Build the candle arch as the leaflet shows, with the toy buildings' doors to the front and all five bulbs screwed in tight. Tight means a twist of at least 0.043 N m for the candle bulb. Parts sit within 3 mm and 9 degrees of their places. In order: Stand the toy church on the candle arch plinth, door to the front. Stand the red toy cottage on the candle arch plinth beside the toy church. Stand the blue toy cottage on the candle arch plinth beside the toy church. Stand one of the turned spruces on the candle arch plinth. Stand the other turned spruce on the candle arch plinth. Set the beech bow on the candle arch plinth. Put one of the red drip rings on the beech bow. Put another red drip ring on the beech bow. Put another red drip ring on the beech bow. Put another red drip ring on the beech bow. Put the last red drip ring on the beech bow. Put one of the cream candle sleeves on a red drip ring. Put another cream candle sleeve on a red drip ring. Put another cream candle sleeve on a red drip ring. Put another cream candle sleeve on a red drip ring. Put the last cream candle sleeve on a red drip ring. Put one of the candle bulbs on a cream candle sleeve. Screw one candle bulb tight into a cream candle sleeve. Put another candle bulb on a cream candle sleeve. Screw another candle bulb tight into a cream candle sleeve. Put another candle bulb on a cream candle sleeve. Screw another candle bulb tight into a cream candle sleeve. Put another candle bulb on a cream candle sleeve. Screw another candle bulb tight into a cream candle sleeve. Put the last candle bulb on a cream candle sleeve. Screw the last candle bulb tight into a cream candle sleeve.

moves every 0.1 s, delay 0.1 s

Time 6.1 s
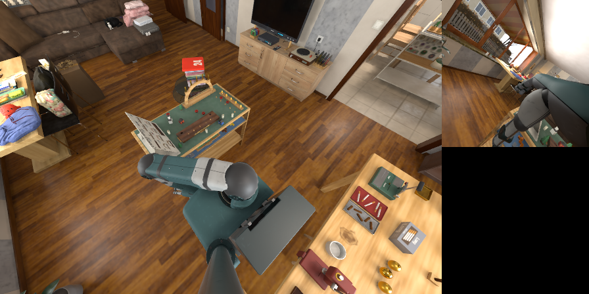C561 R445729291453588509416453526096t515488623i523605624m506606625e434633298

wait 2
Ri501500500
Ri502500500m501500500
Rm502500500
Rm502500500
hold
Ri501500500
hold
Rt500501500i500499500m500499500
R496498497500499499500t500511501i500485501m500488500
R489495493499496498500t500513501i500485501
R480491489499494496500t500514501i500488500m500488500
R474489485499492495500t500513500i500489500m500488500
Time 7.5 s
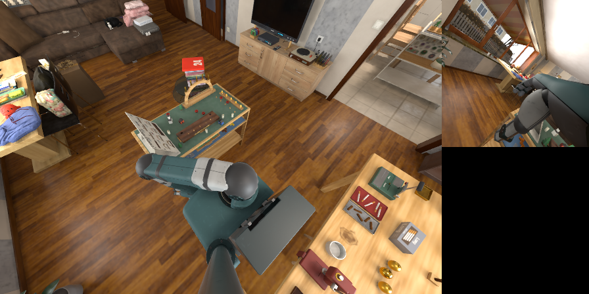C561 R443729290454589507415454524082t515497624i524593626m506597625e433630296

R468486481500491494500t500513500i500488500m500488500
R461483477500489493500t500512500i500488500m500488500
R456480473500489491500t500510500i500495500m500489500
R454479471500490491500t500503500i500496500m500495500
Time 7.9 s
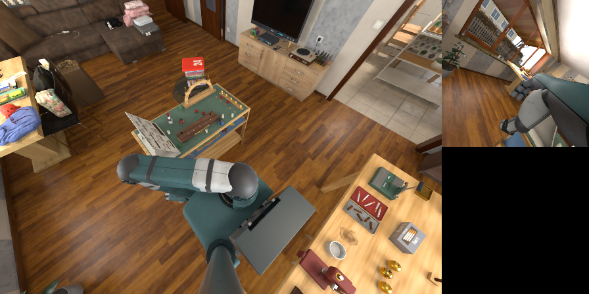C561 R430723282461592501409462513053t515513624i524579625m506582625e430611287

R454479471500490491500t500502500m500496500
R454480471501491491500t500502500
R456481472501492491500t501512498i500494499m500493498
R458482474501493491500t500504499i500497499m500497499
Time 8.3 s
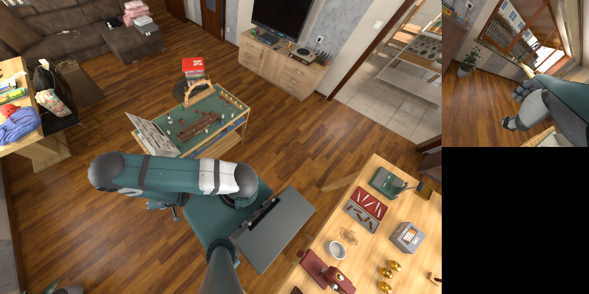C561 R411715271474596497404474500043t515518625i524575625m506575625e434586276

R463483477501494492500t500498500i500501500m500501500
R470486480501495494500
R477489484501497495500
R482492488500498497500
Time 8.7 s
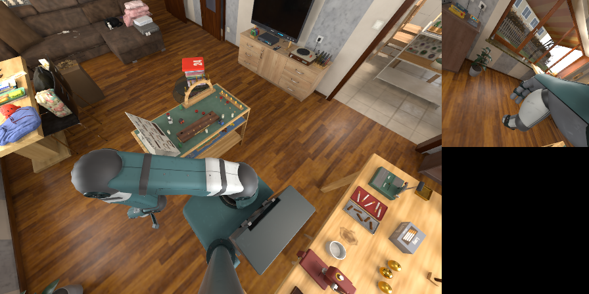C561 R396709262484599497402484491039t515520624i524574625m506574625e440574270

R489495492500499498500
hold
hold
hold
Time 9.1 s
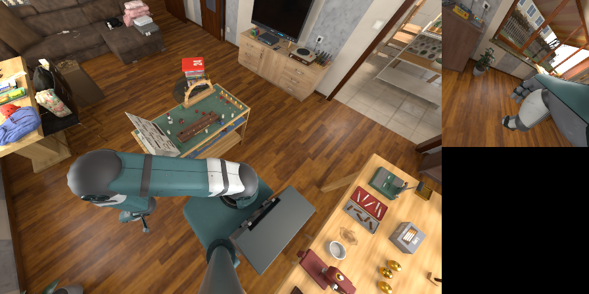C561 R391707258488599497401488489040t515519624i524574625m506574625e441571268

R500500500 B500500497
B500500488
B500500476
R500500502 B500500464
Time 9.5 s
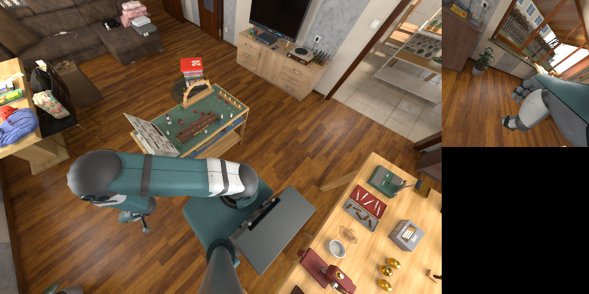C561 R391707258488599497401488489040t515519624i524574625m506574625e441571268

B500500453
B500500442
B500500434
R500500501 B500500427
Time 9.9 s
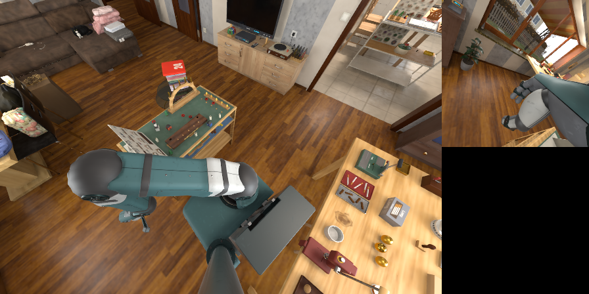C561 R391707258488599497401488489040t515519624i524574625m506574625e441571267

B500500422
B500500419
B500500417
B500500418
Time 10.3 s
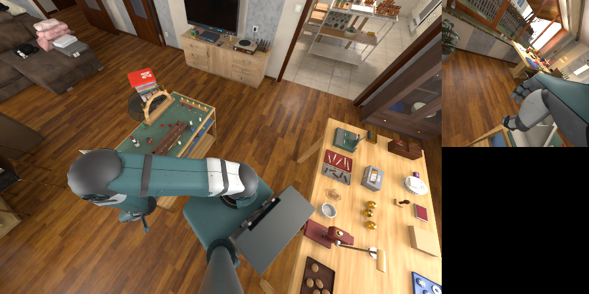C561 R391707259488599497401488489040t515519624i524574625m506574625e441571266

B500500420
B500500424
B500500430
B500500438
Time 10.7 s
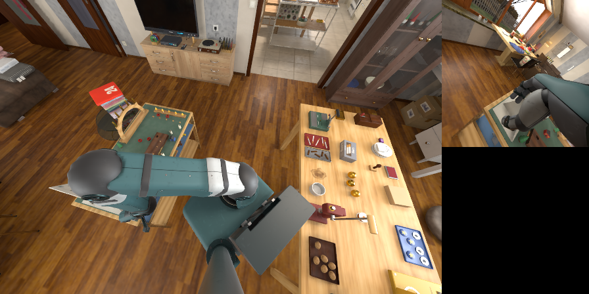C561 R391707258488599497401488489040t515519624i524574625m506574625e441571266

B500500448
B500500458
B500500470
R501499499 B500500481
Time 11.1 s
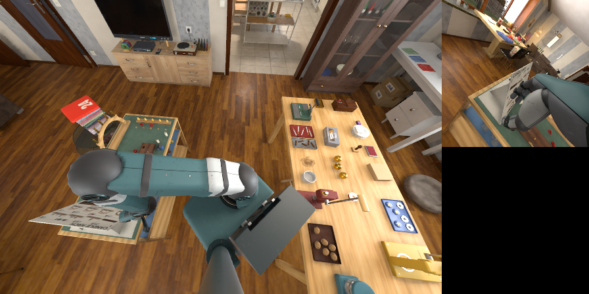C561 R391707258488599497401488489040t515519624i524574625m506574625e441571268

B501500492
R500500499 B507500499
B516500501
B527500500
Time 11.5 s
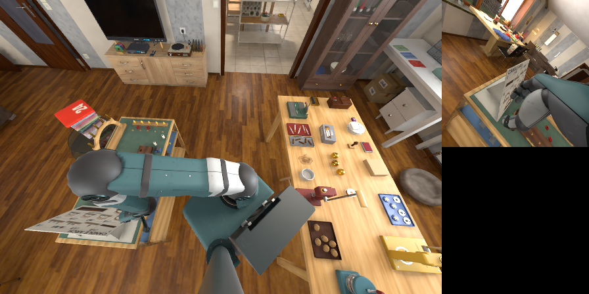C561 R391707259488599497401488489040t515519624i524574625m506574625e441571269

B537500498
B546500497
B554500497
B561500497
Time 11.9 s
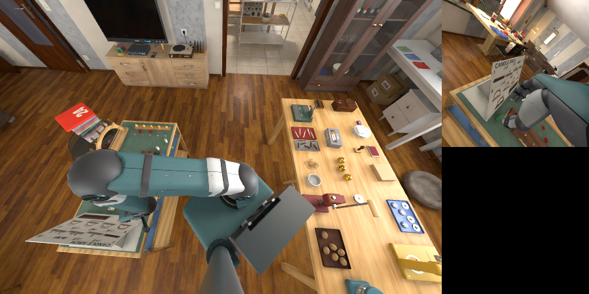C561 R391707258488599497401488489040t515519624i524574625m506574625e443571267

B566500496
B570500496
B572500496
B573500496
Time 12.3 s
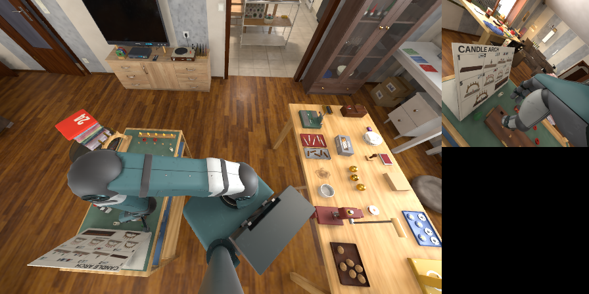C561 R391707258488599497401488489040t515519624i524574625m506574625e443571266

B571500495
B568500496
B564500496
B559500496
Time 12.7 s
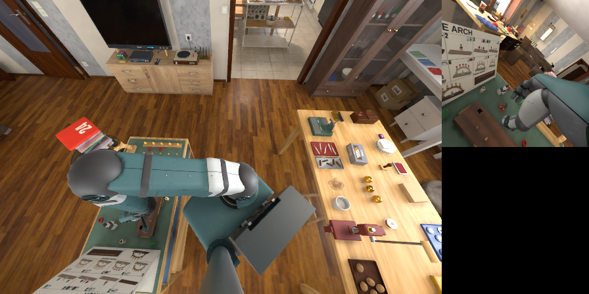C561 R391707258488599497401488489040t515519624i524574625m506574625e443571265

B552500497
B543500498
B533500498
B523500498
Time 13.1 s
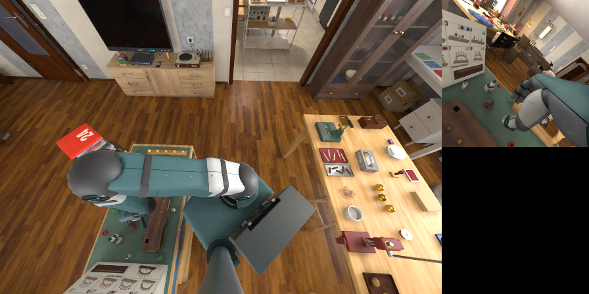C561 R391707258488599497401488489040t515519624i524574625m506574625e443571266

B513500499
hold
hold
hold
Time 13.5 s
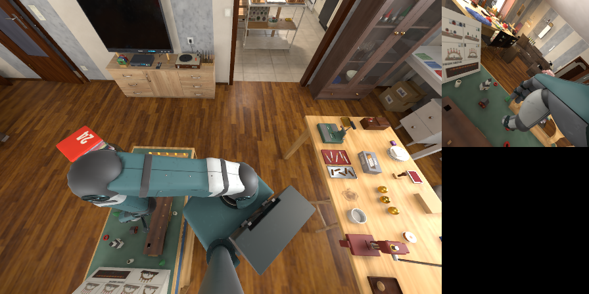C561 R391707258488599497401488489040t515519624i524574625m506574625e441571268

R500501500 B500500500
R500506501e500506500
R500512500e500512500
R500518500e500519500
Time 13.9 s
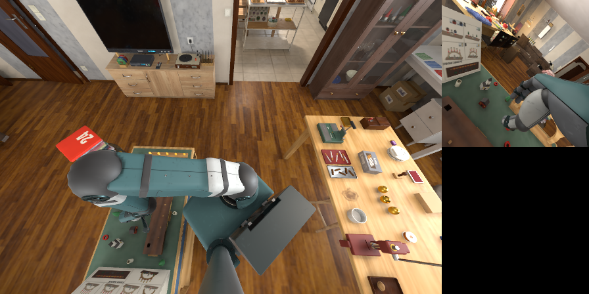C561 R391707258488599497401488489040t515519624i524574625m506574625e441571268

R500523500e499523500
R500527500e498527500
R500527500e498526500
R501524500e499524500
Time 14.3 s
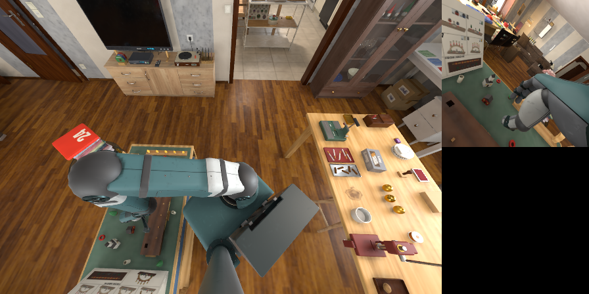C561 R391708258488599497401488489040t515519624i524574625m506574625e440571268

R501522500e500522500
R500521500e500521500
R500520500e501520500
R500521500e500521500
